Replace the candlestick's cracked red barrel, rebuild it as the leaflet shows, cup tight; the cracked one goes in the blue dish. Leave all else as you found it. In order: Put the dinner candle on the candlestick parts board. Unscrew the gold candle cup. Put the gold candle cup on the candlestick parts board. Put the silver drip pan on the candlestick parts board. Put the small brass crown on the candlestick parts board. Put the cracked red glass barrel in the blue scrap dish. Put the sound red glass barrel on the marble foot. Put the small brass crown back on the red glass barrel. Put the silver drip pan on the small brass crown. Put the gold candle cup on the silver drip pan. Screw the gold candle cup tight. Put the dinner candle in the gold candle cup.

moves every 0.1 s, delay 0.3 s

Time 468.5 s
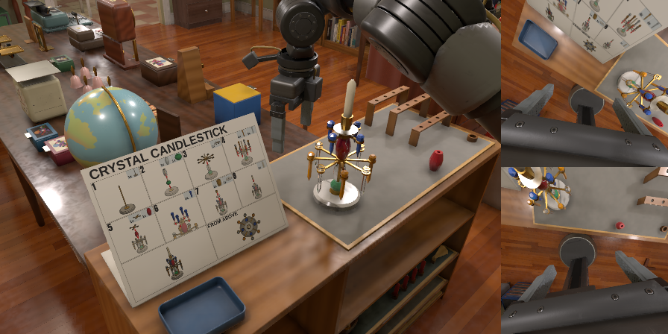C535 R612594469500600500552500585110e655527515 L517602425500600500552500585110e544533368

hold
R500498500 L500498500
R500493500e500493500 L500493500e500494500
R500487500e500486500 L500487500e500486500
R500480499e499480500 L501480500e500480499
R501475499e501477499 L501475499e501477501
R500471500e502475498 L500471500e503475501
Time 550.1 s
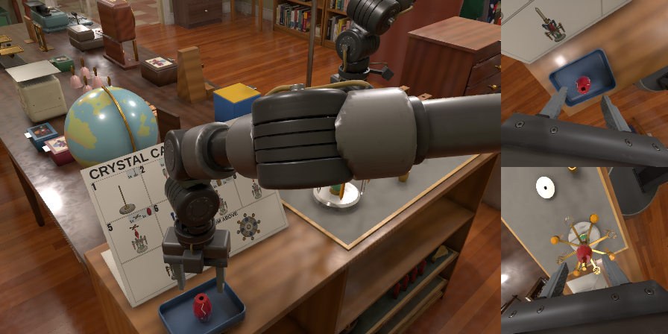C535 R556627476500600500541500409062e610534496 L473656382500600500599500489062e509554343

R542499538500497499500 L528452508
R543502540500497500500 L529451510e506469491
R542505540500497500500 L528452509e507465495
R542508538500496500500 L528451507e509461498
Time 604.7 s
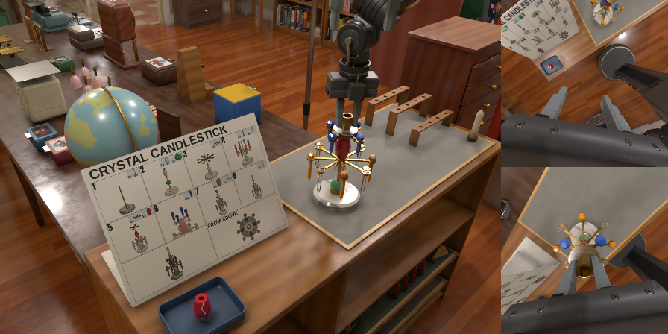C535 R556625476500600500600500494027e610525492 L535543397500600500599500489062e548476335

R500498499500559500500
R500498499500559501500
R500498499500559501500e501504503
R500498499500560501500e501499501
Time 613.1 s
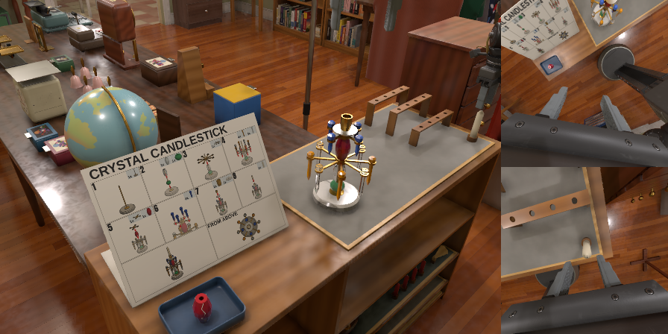C535 R684648550500600499580501561046e735552532 L535543397500600500599500489062e548477335

R500500500
R500501500
R500505500
R499511500
R499521500
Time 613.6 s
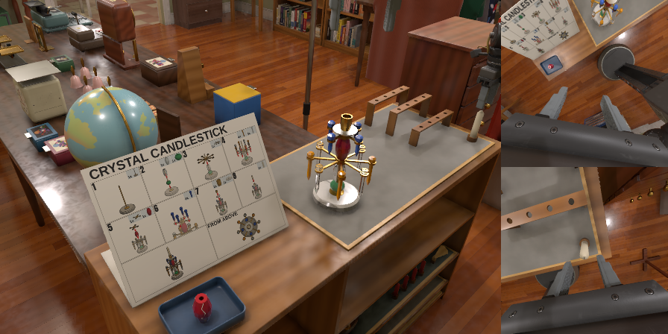C535 R684648550500600499580500560046e735552531 L535543397500600500599500489062e548477335

R498529501
R499534500e489513504
R500533500
R501526500
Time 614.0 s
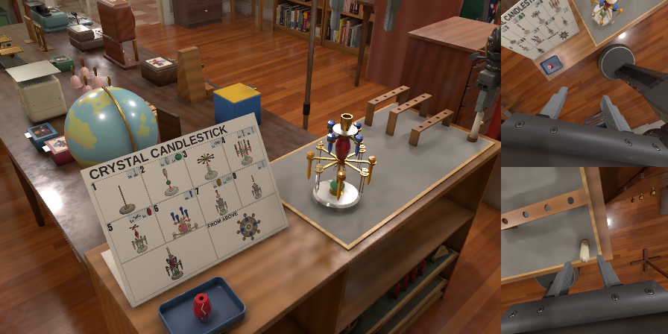C535 R684653550500600499580500560046e733553533 L535543397500600500599500489062e548476335

R500516500
R500508499
hold
hold
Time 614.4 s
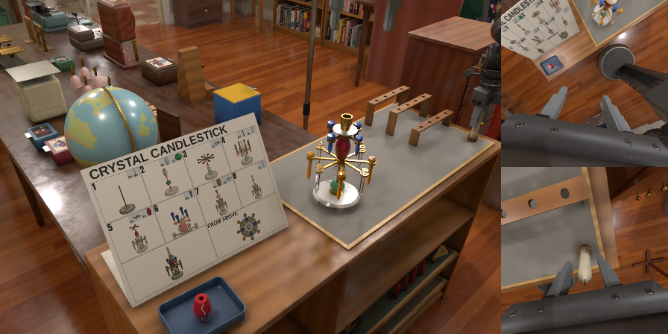C535 R684666550500600499580500560046e729558535 L535543397500600500599500489062e548476335

R500499500500501500469
hold
hold
R500500500
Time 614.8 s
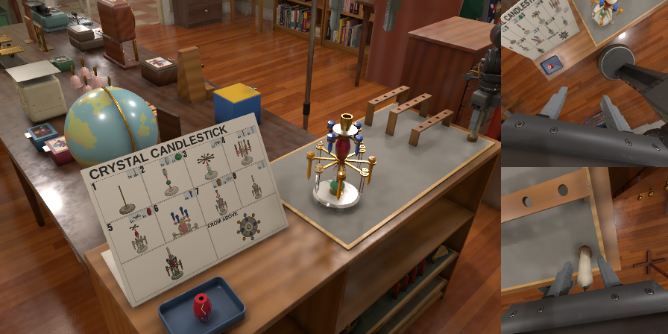C535 R684668550500600500580500560046e728559535 L535543397500600500599500489062e548476335

hold
hold
R500499500
R499494500
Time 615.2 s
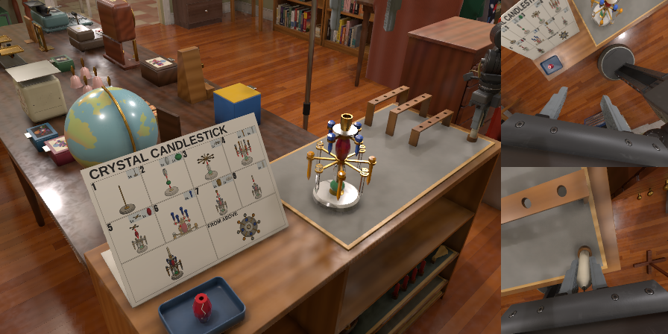C535 R684668550500600500580500559019e728558535 L535543397500600500599500489062e548476335

R499486499
R496473497500499500500
R490464494500497501500
R478463486500494500500
R466468479500492499500
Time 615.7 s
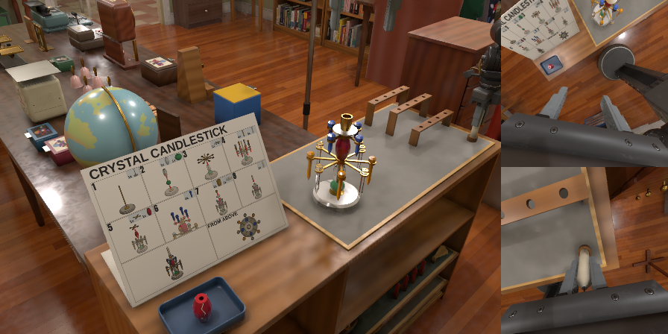C535 R684664550501600500580500560019e729558534 L535543397500600500599500489062e548476335

R458471475500490499500e471489513
R456473475500489500500e467487512
R457474474500489500500e464486512
R458474473499490500500e461486511
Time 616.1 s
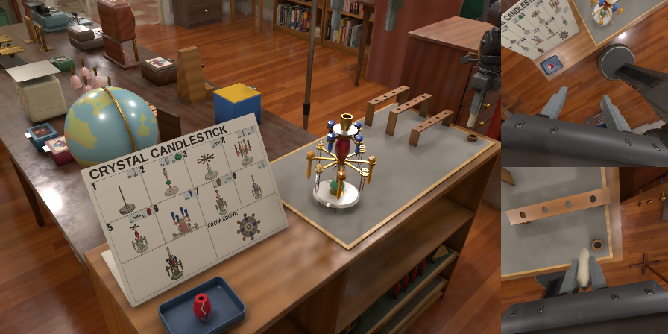C535 R674650544500600500575500566019e728554535 L536543397500600500599500489062e548476335

R459474474499490500500e458484509
R457473474500489500500e453479507
R458474474500489500500e452475504
R457474474500490500500e451473501
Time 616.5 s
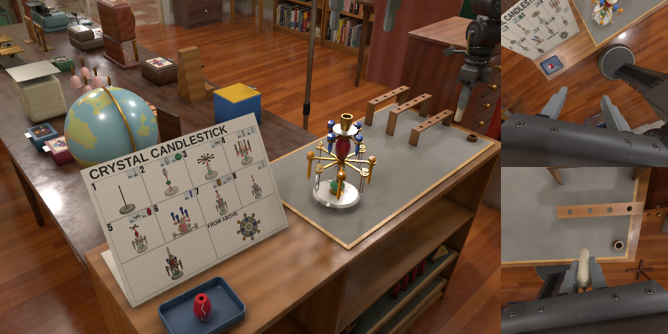C535 R656640534500600500564500577019e714549540 L535543397500600500599500489062e548477335

R457474474499490500500e449469496
R458474474499489500500e451469493
R459473475500489500500
R458473475500490500500
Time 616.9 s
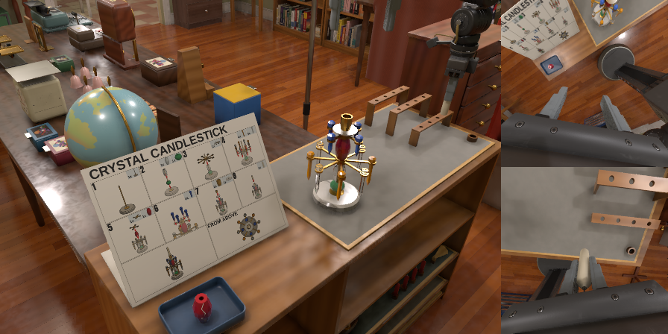C535 R639629524500600500552500585019e695539542 L535543397500600500599500489062e548476335

R458474475500490500500
R457474474500490500500
R458474474500489500500e458473478
R458474474500489500500e460468473
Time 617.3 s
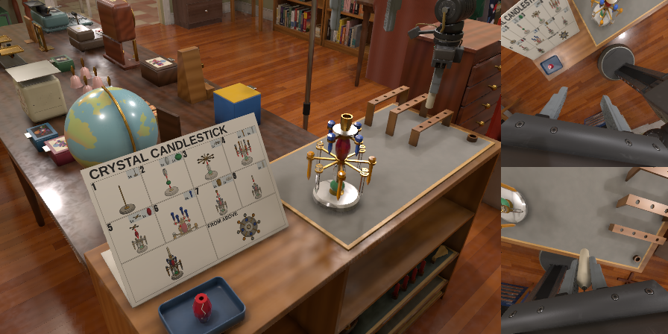C535 R621618514500600500539500592019e675528539 L535543397500600500599500489062e548476335

R457474474500489501500e462471471
R458476474499490500500e464480473
R456478473500490500500e463485472
R455482473500490500500e462489469
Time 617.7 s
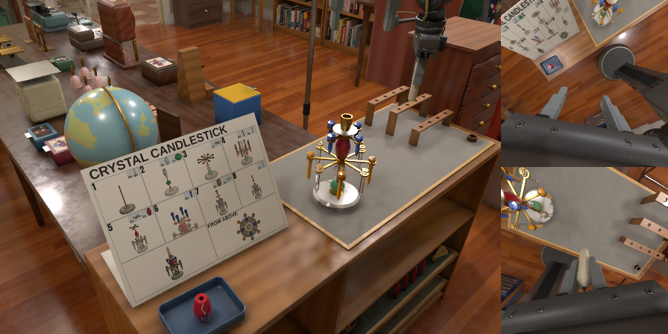C535 R604608504500600500524500597019e657517530 L535543397500600500599500489062e548477335

R453486472500489501500e461492466
R453490472500489501500e462495465
R453494471500489500500e461499462
R454497471500490500500e461502459
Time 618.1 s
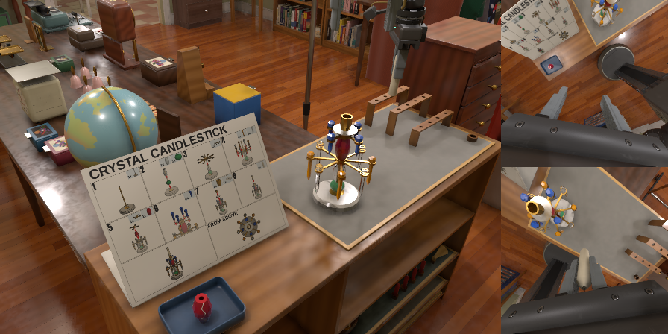C535 R586599493501600500510500600019e641511518 L535543397500600500599500489062e548477335

R456499473500491501500
R460501476500491501500
R472508484500494501500
R484515491500497501500
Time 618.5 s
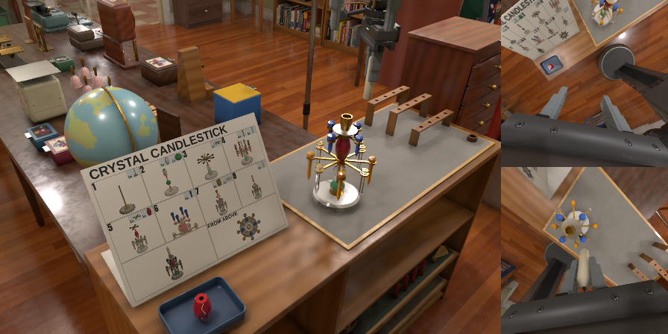C535 R566597482501600500495500600019e625510503 L535543397500600500599500489062e548477335

R494517497500499501500
R499515500
R501509501
hold
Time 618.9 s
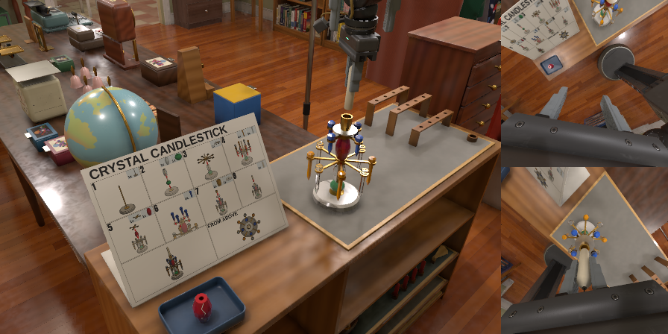C535 R556601475500600500487500599019e615514492 L535543397500600500599500489062e548476335

hold
hold
hold
R501501500
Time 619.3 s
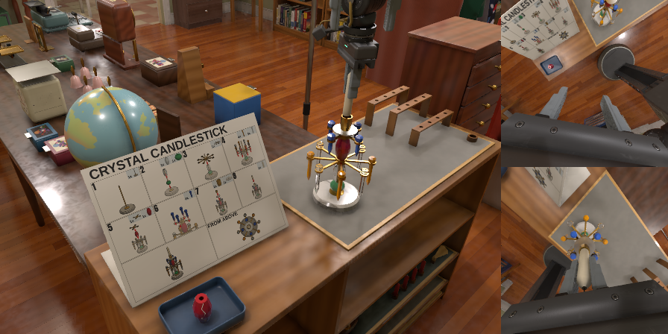C535 R556604476500600500487500599019e614516492 L535543397500600500599500489062e548476335

R501503500
R501505499
R501506499
R500506500
R500506500
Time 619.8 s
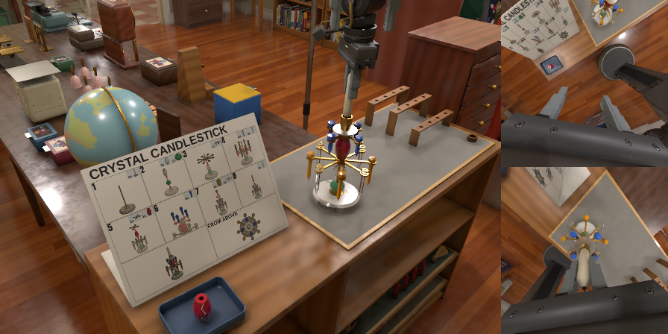C535 R556605476500600500487500599019e614517493 L535543397500600500599500489062e548477335

R500507500
R500506499
R500506499
R500505499
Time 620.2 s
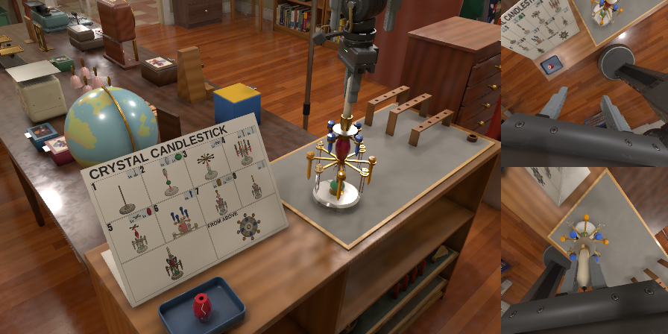C535 R556607476500600500487500599019e613518493 L535543397500600500599500489062e548477335

R500504499
hold
hold
R500500500
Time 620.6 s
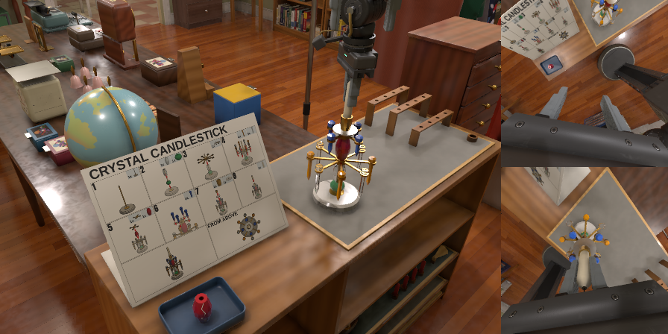C535 R556609476500600500487500599019e613520493 L535543397500600500599500489062e548477335

hold
R500500500500500500500
hold
R500500500500500500540
R500500500500500500540
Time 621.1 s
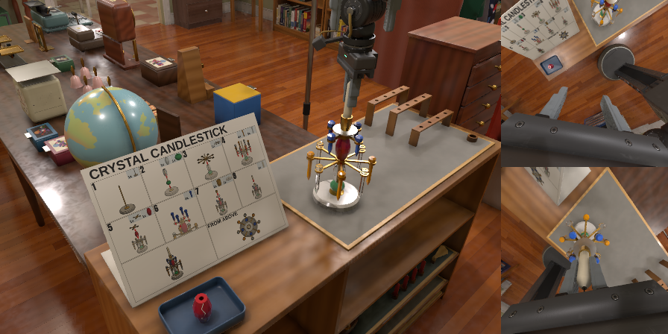C535 R556610476500600500487500599019e613520493 L535543397500600500599500489062e548477335

R500500500500500500537
hold
hold
hold
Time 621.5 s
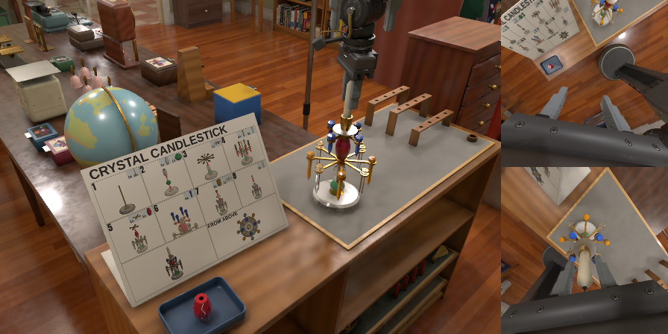C535 R556610475500600500487500599045e613520493 L535543397500600500599500489062e548477335

R500498500
R500494500
R500485499
R500472500
R501460500
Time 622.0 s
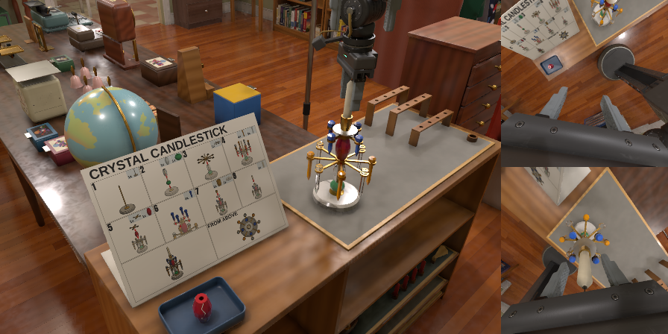C535 R556609475500600500487500599060e613520493 L535543397500600500599500489062e548477335

R505452499
R513453498e518463494
R530469497e527465508
R546486495
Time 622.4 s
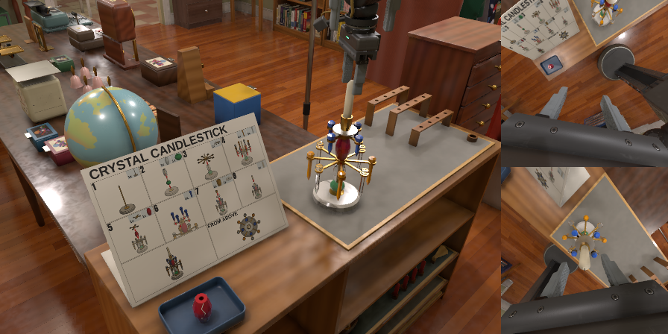C535 R556597475500600500487500599060e615514492 L535543397500600500599500489062e548477335

R554496495
R554499495
R551501495
R543500495e524494520
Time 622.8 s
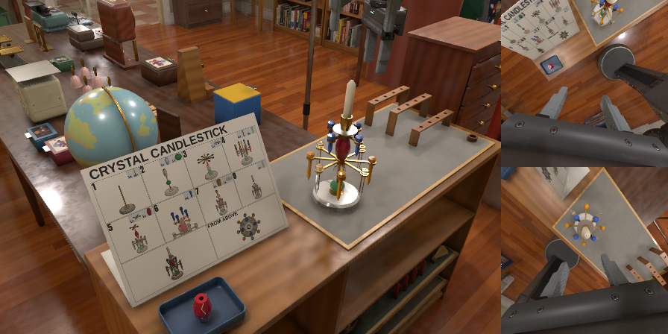C535 R569586473500600501487499599060e624501495 L535543397501600500599500489062e548477335

R531500496e518495513
R519500497
R509501498
hold
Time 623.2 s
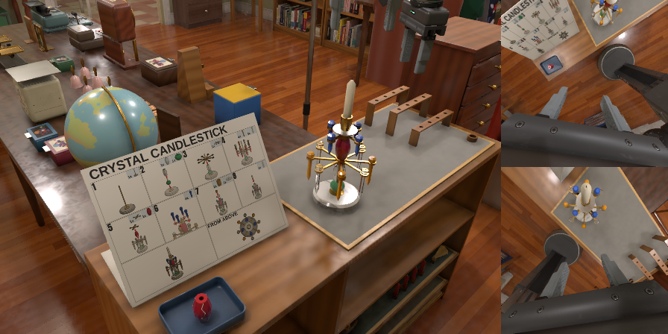C535 R588585471499600500487499599060e636499506 L535543397500600500599500489062e548476335

hold
hold
R500500500
hold
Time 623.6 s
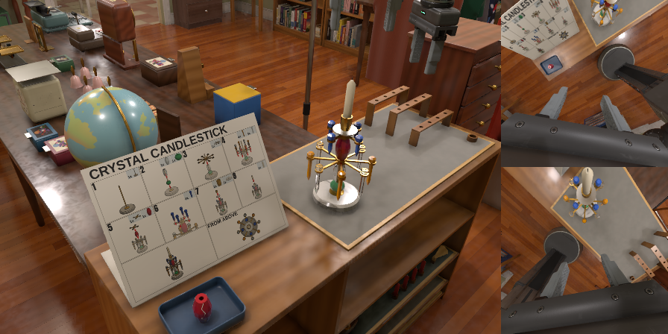C535 R592586471500600500487500599060e639498508 L535543397500600500599500489062e548477335

hold
hold
hold
hold
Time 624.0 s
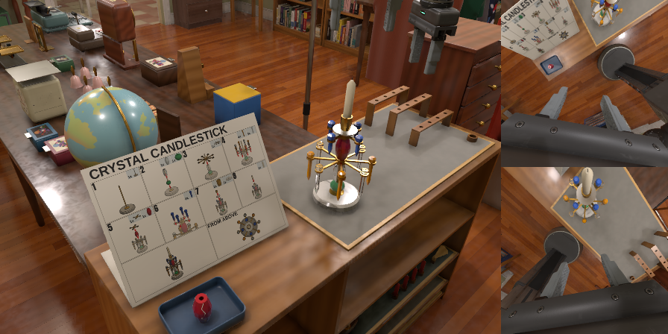C535 R592586471500600500487500599060e639498508 L535543397500600500599500489062e548477335

hold
hold
hold
hold
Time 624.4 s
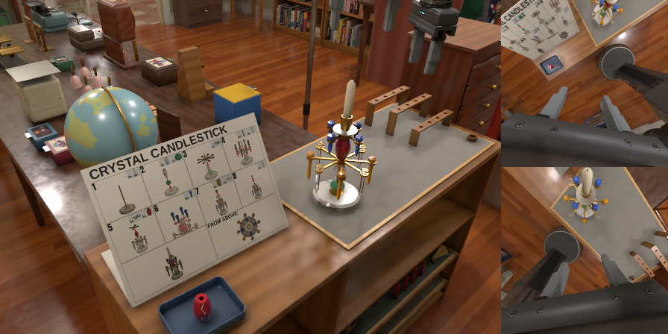C535 R592586471500600500487500599060e639498508 L535543397500600500599500489062e548477335

hold
hold
hold
hold
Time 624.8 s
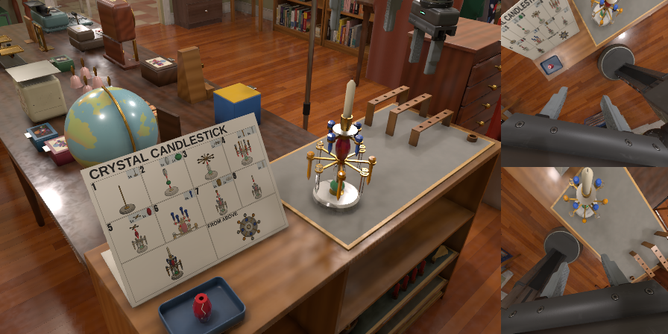C535 R592586471500600500487500599060e639498508 L535543397500600500599500489062e548477335

done
